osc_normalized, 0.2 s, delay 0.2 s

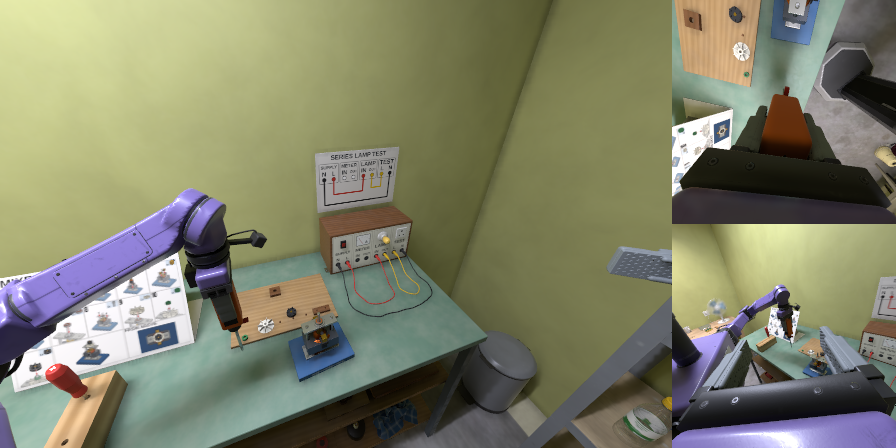R 322 -211 1365, 20 98 -7, 98 -20 1, 94. L 419 313 1122, 1 0 -100, -81 -58 -1, 46. Base. Camera 139 19 1510, 85 19 -50, 22 -98 0

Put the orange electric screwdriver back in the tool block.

[0.000, 0.000, 0.000, 0.000, 0.000, 0.000, -1.00, -0.178, 0.236, -0.036, -0.005, 0.002, -0.008, 0.23, 0.000, 0.000, 0.000]
